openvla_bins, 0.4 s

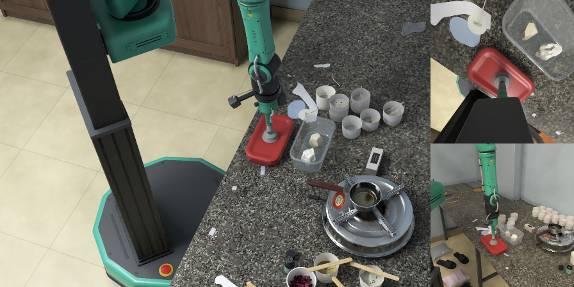R 153 -14 1808, 12 64 76, 37 68 -63, 0. Camera 1402, -10 -64 -76

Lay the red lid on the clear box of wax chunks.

129 128 127 128 128 128 0
